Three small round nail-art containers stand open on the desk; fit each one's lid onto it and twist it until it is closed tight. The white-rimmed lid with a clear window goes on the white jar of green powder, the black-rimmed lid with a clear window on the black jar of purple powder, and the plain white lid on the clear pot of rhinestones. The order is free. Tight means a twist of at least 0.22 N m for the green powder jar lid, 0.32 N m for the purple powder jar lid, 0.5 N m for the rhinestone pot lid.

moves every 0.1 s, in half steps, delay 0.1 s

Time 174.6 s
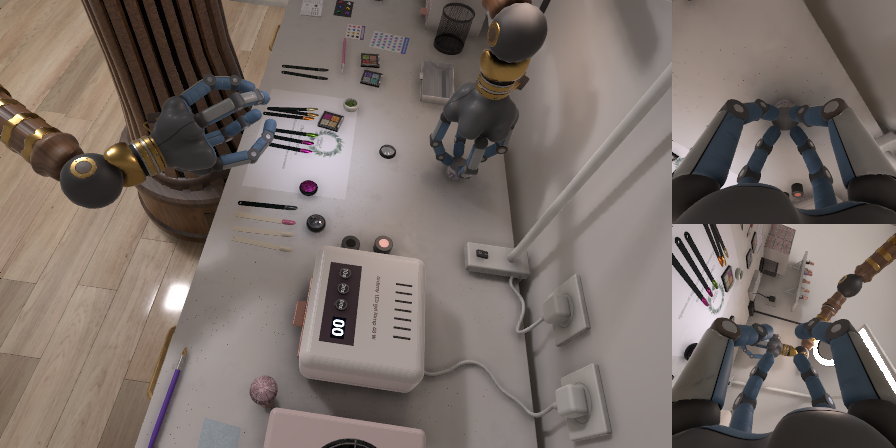C557 R470632386578500562530412463050t500465679i535500679m500535679r465500679e332607401 L571664391501600500600499493026t500524677i524500677m499478677r475501677e543557486

Rt500498500i502500500m500502500r498500500 L497496505
L493492506t500486492i477500487m501522487r523499487
L485486505498498502500t500487493i479500488m501521488r522499488
L477482507497496505500t500488493i480500488m501519488r521499488
L468480511493494508500i481500489m501519489r520499489
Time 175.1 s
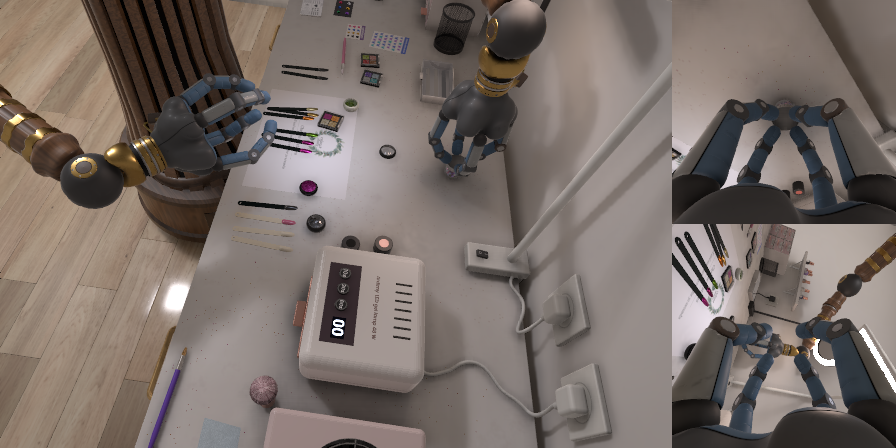C557 R470633386578500562530412463053t500464679i536500679m500537679r463500679e332607401 L569662392500600500600500494026t500524677i524500677m499478677r475501677e544557488

L458482513492494510500t500489494m501518490r519499490
L448482513491492514500i482500490e516506535
L442482515490488519500m501517490e515512542
L436480518487486523500t500490494r518499490e516520554
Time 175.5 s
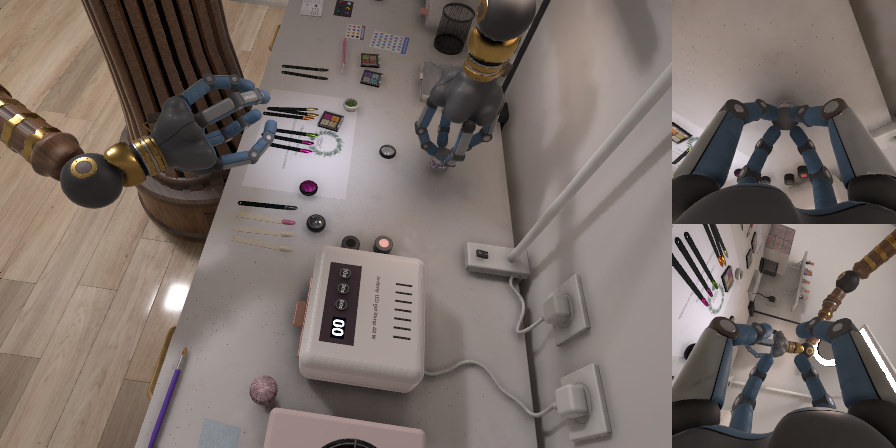C557 R470632386578500562530412463054t500463679i537500679m500537679r463500679e332606401 L560658394493600494600507499026t500524677i524500677m499478677r475501677e549557497

L430478519483486526500e513532563
L432476519482486529500e510536563
L434478518482486532500
L438478515482486532500
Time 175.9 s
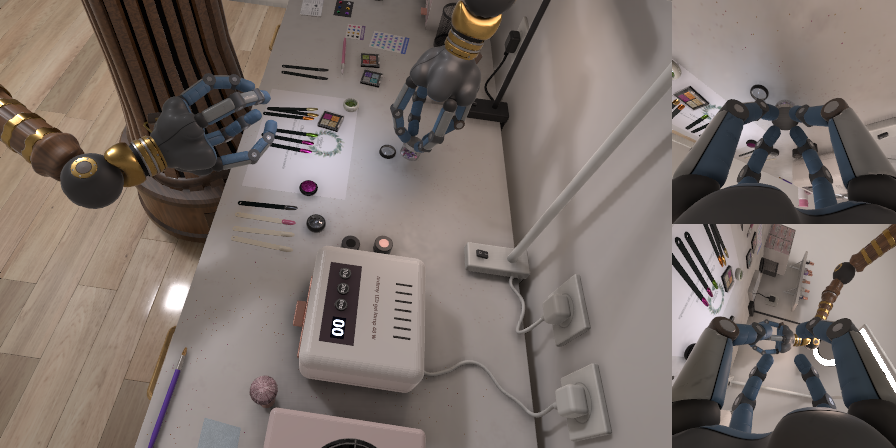C557 R470633386578500562530412463054t500463679i537500679m500537679r463500679e332607401 L545653397477595481597525508026t500524677i524500677m499478677r475501677e553562512

L442480515482488532500
L444480516485488534500
L448480513485488534500
L452484513485490534500e476552542
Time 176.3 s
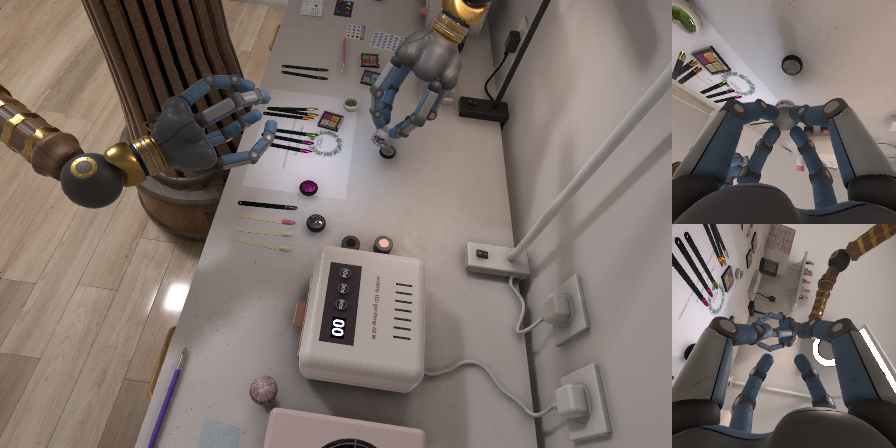C557 R470633386578500562530412463054t500463679i537500679m500537679r463500679e332607401 L531648399458584466587548513026t500524677i524500677m499478677r475501677e551573526

L454484512485492534500
L455484512485492534500
L457484511485492534500
L460486513487492534500
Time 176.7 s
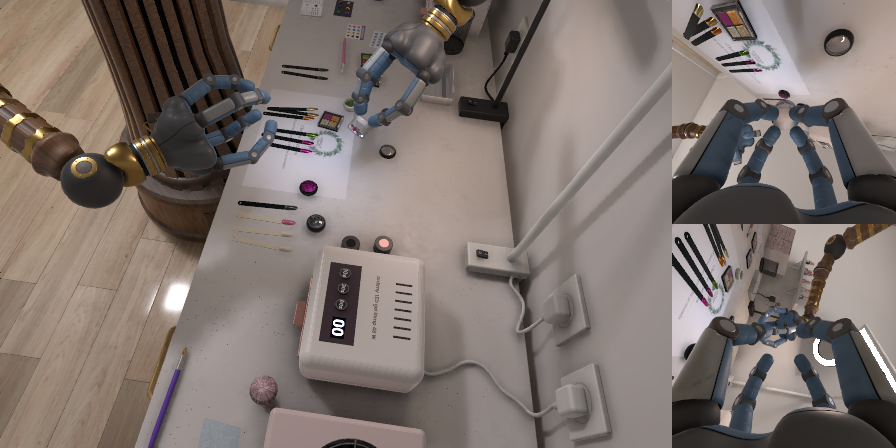C557 R470633386578500562530412463054t500463679i537500679m500537679r463500679e332607401 L520644401442567454571570512026t500524677i524500677m499478677r475501677e545585537

L462486512487494534500
R502500502500500498500 L463488510487494535500e454552514
R506502501497500497500 L467488507487494535500e453550510
R513504501495500497500 L469488509487496534500e452548504
